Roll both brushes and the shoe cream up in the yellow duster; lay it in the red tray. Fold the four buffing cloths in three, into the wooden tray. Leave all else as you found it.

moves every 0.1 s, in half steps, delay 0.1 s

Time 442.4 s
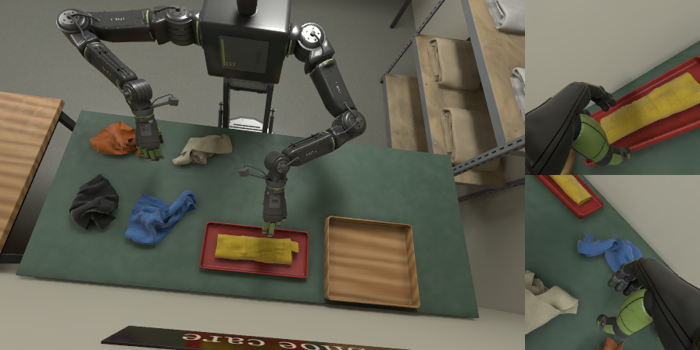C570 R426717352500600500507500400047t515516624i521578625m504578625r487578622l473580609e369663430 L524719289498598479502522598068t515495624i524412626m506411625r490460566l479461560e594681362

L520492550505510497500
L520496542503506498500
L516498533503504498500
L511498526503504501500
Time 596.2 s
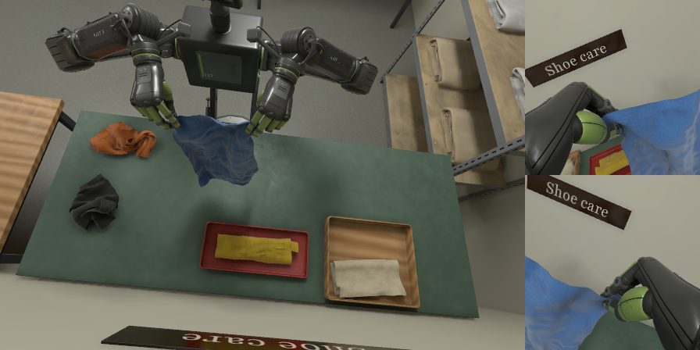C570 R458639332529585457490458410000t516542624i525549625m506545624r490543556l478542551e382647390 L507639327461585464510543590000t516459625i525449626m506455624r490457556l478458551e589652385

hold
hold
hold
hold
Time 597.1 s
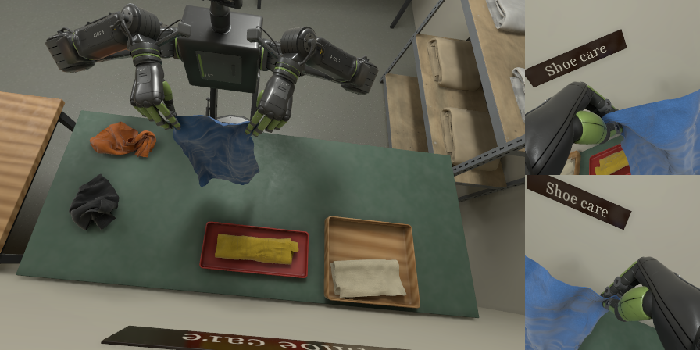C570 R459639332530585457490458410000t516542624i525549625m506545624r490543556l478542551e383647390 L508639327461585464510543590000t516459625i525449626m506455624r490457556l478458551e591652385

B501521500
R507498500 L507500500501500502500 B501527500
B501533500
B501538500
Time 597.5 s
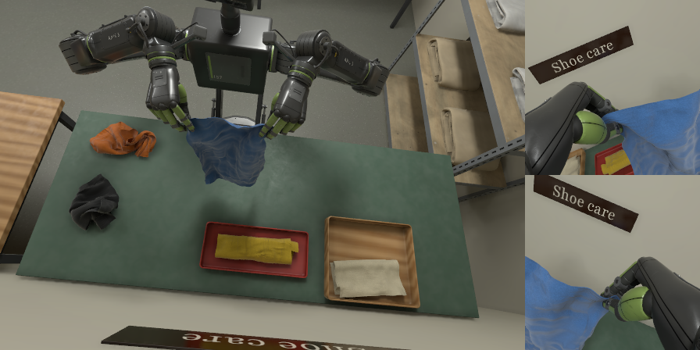C570 R471639330529585457490458410000t516542624i525549625m506545624r490543556l478542551e395647388 L520639325461585464510542590000t516459625i525449626m506455624r490457556l478458551e602652383

B501542500
B502546500
B502550500
B502554500
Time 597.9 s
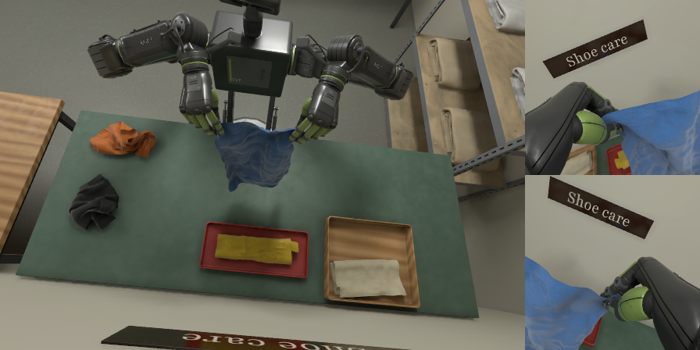C570 R491639328529585457490458410000t516542624i525549625m506545624r490543556l478542551e415647385 L540639322461585464510542590000t516459625i525449626m506455624r490457556l478458551e622652380

B502557500
B502559500
B502561501
B502563500
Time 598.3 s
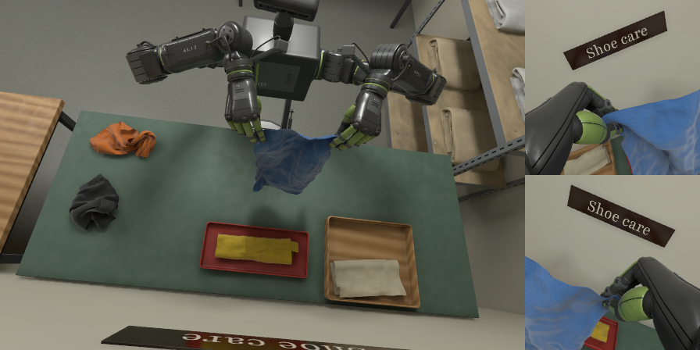C570 R517639324529585457490458410000t516542624i525549625m506545624r490543556l478542551e441647381 L566639318461585464510542590000t516459625i525449626m506455624r490457556l478458551e649652376

B502563500
B502564500
B502564500
B502563500
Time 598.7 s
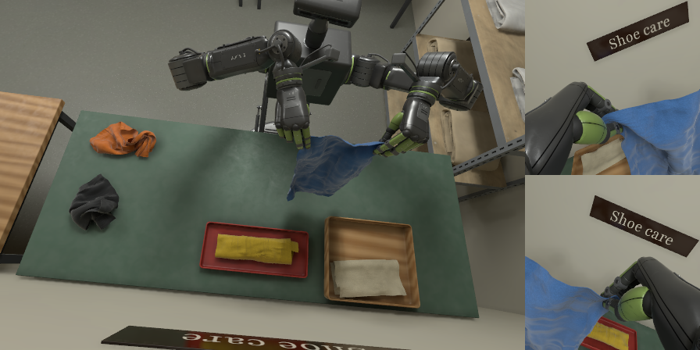C570 R546639320529585457490458410000t516542624i525549625m506545624r490543556l478542551e469647377 L595639314461585464510542590000t516459625i525449626m506455624r490457556l478458551e677652372

B502562500
B502560500
B502557500
B502554501
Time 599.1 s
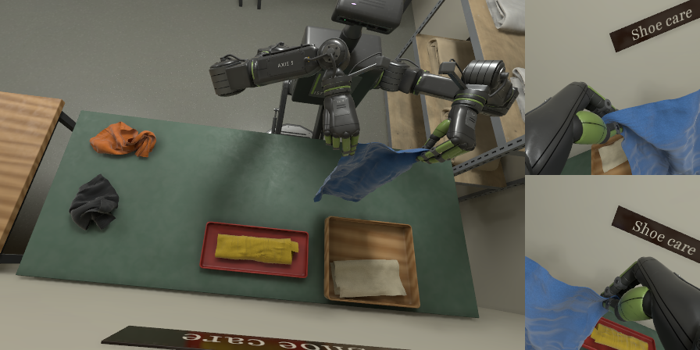C570 R573639316529585457490458410000t516542624i525549625m506545624r490543556l478542551e496647373 L622639311461585464510542590000t516459625i525449626m506455624r490457556l478458551e703652368

B502550500
B502547500
B501542500
B501537500
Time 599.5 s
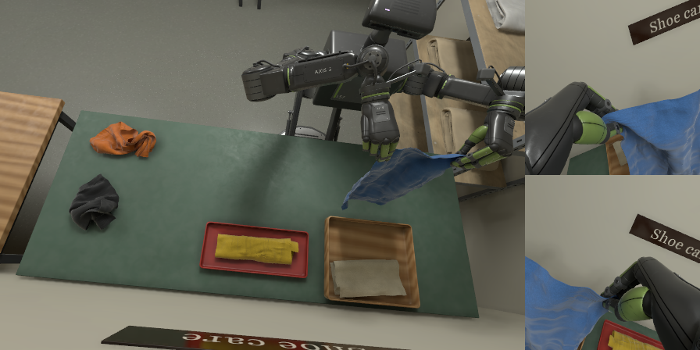C570 R593639313529586457490458410000t516542624i525549625m506545624r490543556l478542551e516647370 L642639308461585465510542590000t516459625i525449626m506455624r490457556l478458551e724652365

L496496505 B501532500
B501527500
B501521500
B500516500
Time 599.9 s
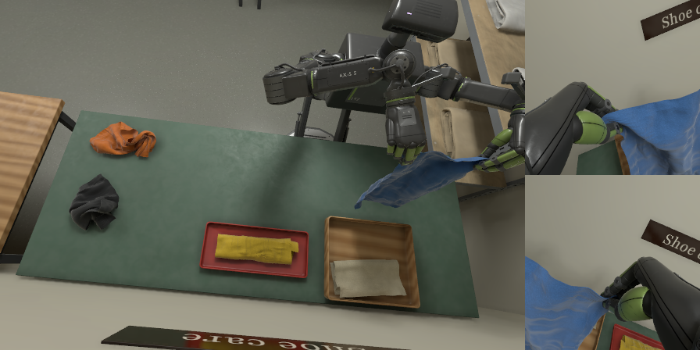C570 R606639311529585457490458410000t516542624i525549625m506545624r490543556l478542551e528647369 L655639306461585464510542590000t516459625i525449626m506455624r490457556l478458551e736652364

B500509500
hold
hold
hold
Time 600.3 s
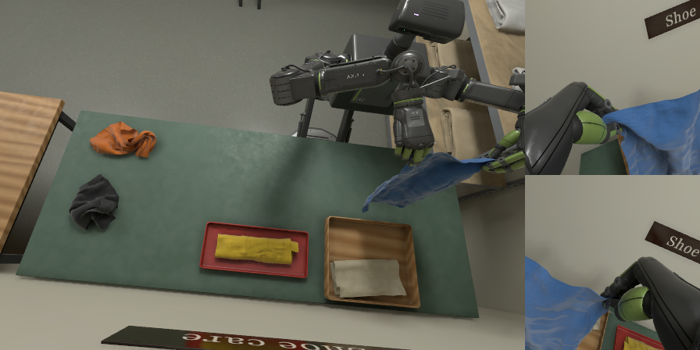C570 R607639311529585457490458410000t516542624i525549625m506545624r490543556l478542551e531647368 L657639306461585464510542590000t516459625i525449626m506455624r490457556l478458551e738652363

hold
hold
R502498503 L502498503
R499498503
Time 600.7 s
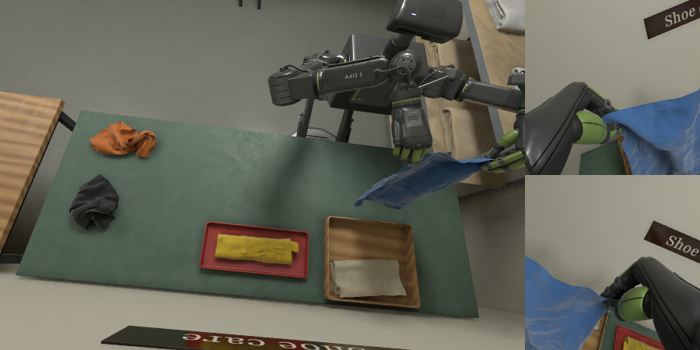C570 R607639311529585457490458410000t516542624i525549625m506545624r490543556l478542551e531647368 L657639306461585464509542590000t516459625i525449626m506455624r490457556l478458551e738652363

hold
hold
hold
hold
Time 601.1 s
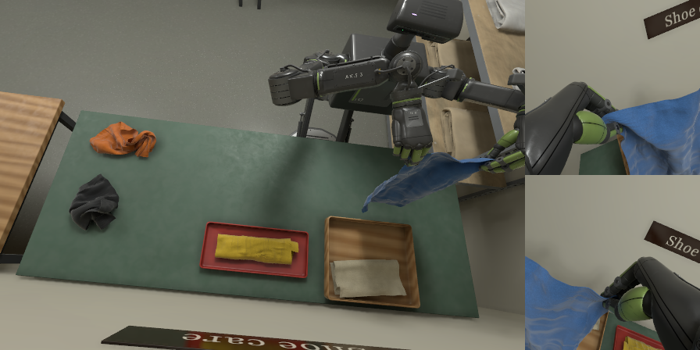C570 R607639311529585457490458410000t516542624i525549625m506545624r490543556l478542551e531647368 L656639306461585464510542590000t516459625i525449626m506455624r490457556l478458551e738652363

hold
hold
hold
hold
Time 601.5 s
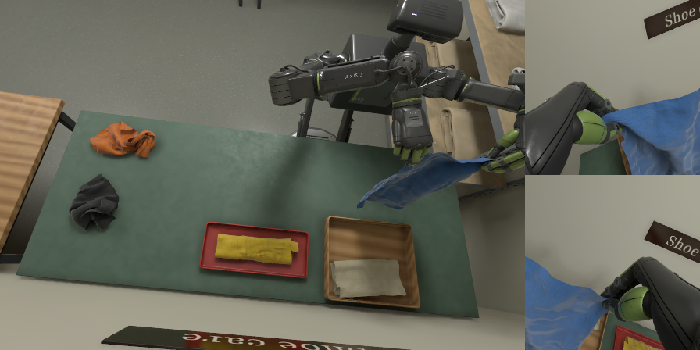C570 R607639311529585457490458410000t516542624i525549625m506545624r490543556l478542551e531647368 L656639306461585464510542590000t516459625i525449626m506455624r490457556l478458551e738652363

hold
hold
hold
hold
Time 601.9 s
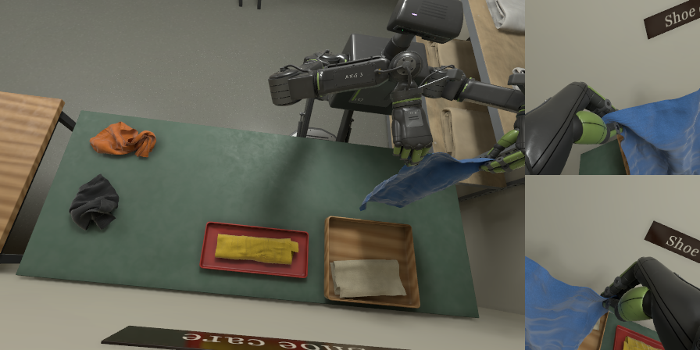C570 R607639311529585457490458410000t516542624i525549625m506545624r490543556l478542551e531647368 L656639306461585464510542590000t516459625i525449626m506455624r490457556l478458551e738652363

hold
hold
hold
hold
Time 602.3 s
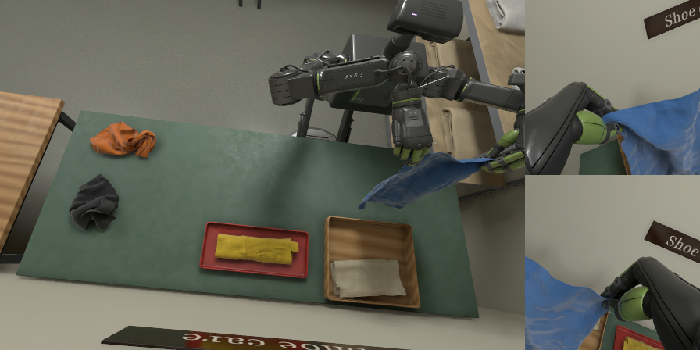C570 R607639311529585457490458410000t516542624i525549625m506545624r490543556l478542551e531647368 L656639306461585464510542590000t516459625i525449626m506455624r490457556l478458551e738652363

hold
hold
hold
hold
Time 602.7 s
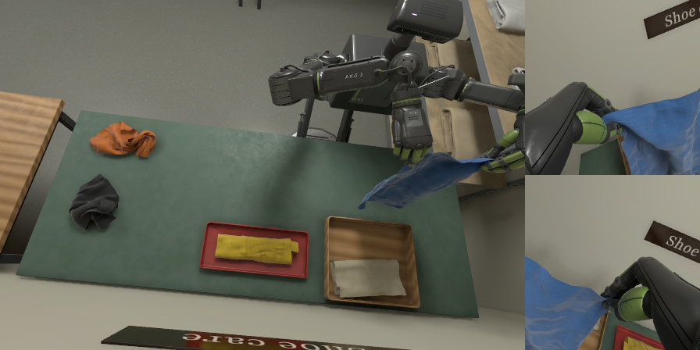C570 R607639311529585457490458410000t516542624i525549625m506545624r490543556l478542551e531647368 L656639306461585464510542590000t516459625i525449626m506455624r490457556l478458551e738652363

hold
hold
hold
hold
hold
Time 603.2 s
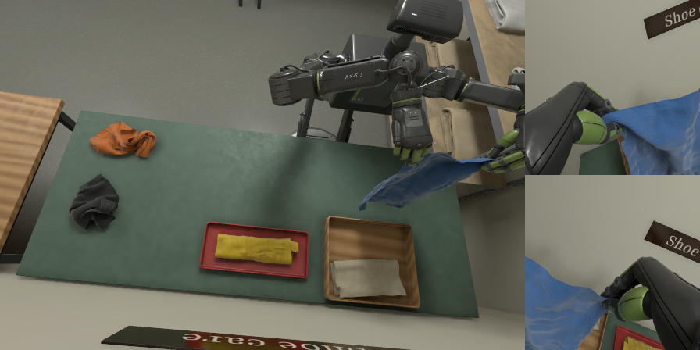C570 R607639311529585457490458410000t516542624i525549625m506545624r490543556l478542551e531647368 L656639306461585464510542590000t516459625i525449626m506455624r490457556l478458551e738652363

R494492485 L499496484
R490488468 L498494465
R488488455 L494496453
R487486450 L494496449
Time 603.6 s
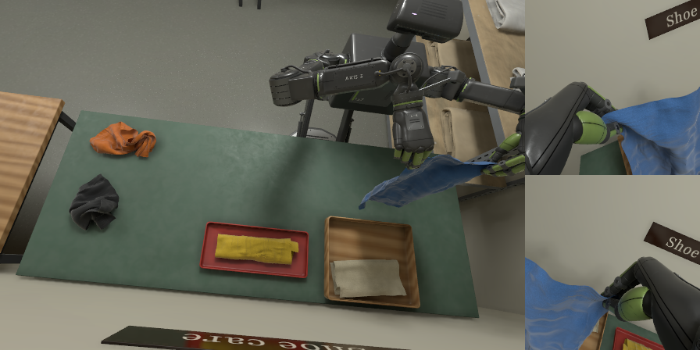C570 R606637306529586457490458410000t516542624i525549625m506545624r490543556l478542551e532647367 L656638301461585464510542590000t516459625i525449626m506455624r490457556l478458551e736652361

R490488451 L494496449
R490490454 L495496450
R491492452 L493496451
R491496452 L493496451e476496483
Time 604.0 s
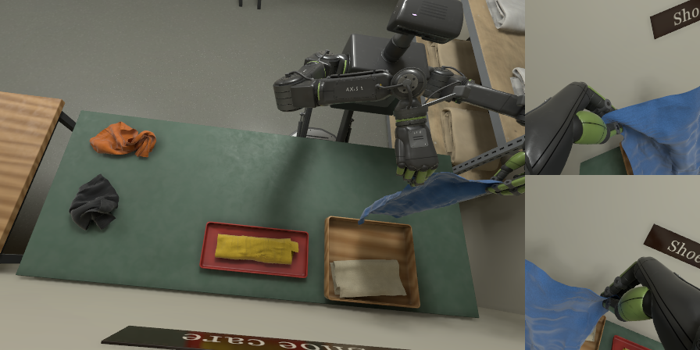C570 R604635294529586458490459410000t516542624i525549625m506545624r490543556l478542551e536648364 L655638288461585465510542590000t516459625i525449626m506455624r490457556l478458551e731652356

R492500450 L492498450e477496484
R492500450 L492500450
R492500450 L492500450
R492502450e521500488 L494500449
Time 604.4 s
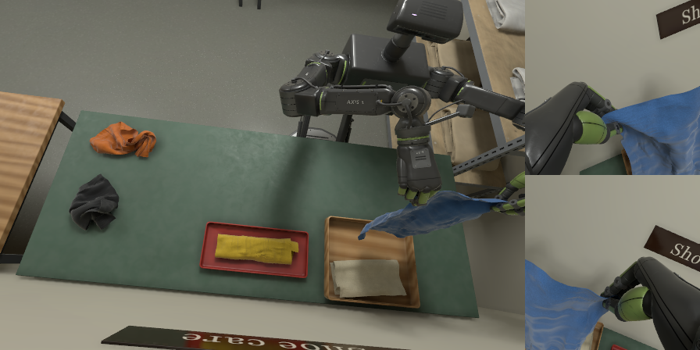C570 R603635282529586458490459410000t516542624i525549625m506545624r490543556l478542551e541650360 L654639276461585465510542590000t516459625i525449626m506455624r490457556l478458551e725652352

R493502451 L492502450
R493502451 L492504450
R493506451 L493502451498500501500
R492506450 L492502450
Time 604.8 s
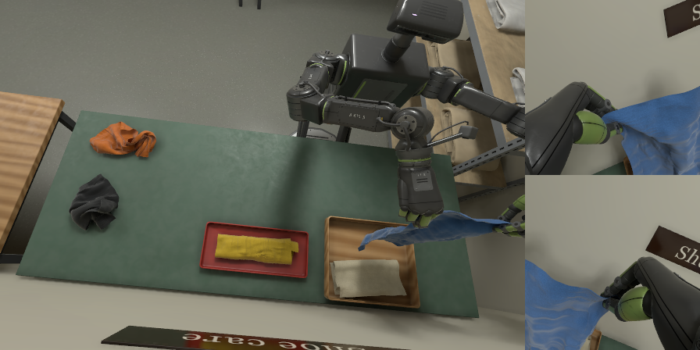C570 R601636270529586458490459410000t516542624i525549625m506545624r490543556l478542551e546650357 L653640264461585465510542590000t516459625i525449626m506455624r490457556l478458551e718652347

R493508451496500501500 L493506451496500501500
R493510454494500502500 L493510451
R493512454494502502500 L491512452496498501500
R493516454494500499500 L493514454494498502500
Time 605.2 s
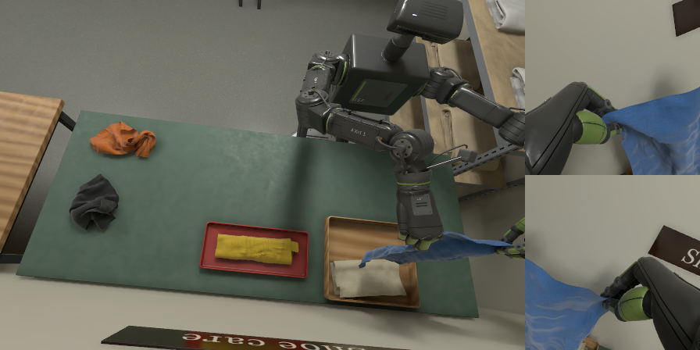C570 R600639258529585456490456410000t516542624i525549625m506545624r490543556l478542551e553652354 L651642252461584463510543590000t516459625i525449626m506455624r490457556l478458551e711654343

R494520456494500499500 L493518454494500502500e468508486
R492520457 L494520456496500501500
R494524460496500501500 L493522459496500501500
R495526465494500502500 L494526463496500501500
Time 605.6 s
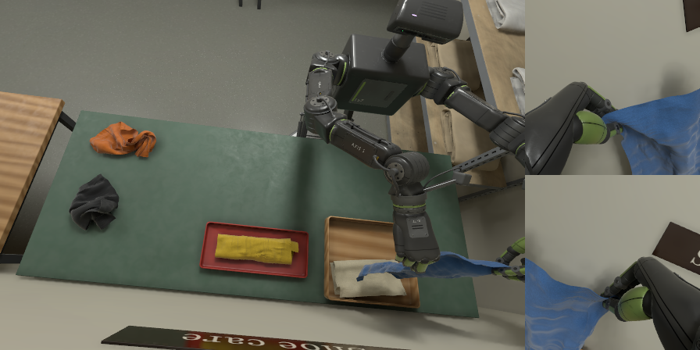C570 R599644247529584453490454412000t516542624i525549625m506545624r490543556l478542551e559655351 L650647242460583461510547588000t516459625i525449626m506455624r490457556l478458551e704656340

R494528470494500502500 L494526470496498501500
R494524477 L494522477496498501500
R497518485497502499500 L497518485496500501500
R499514491 L498512490496500501500
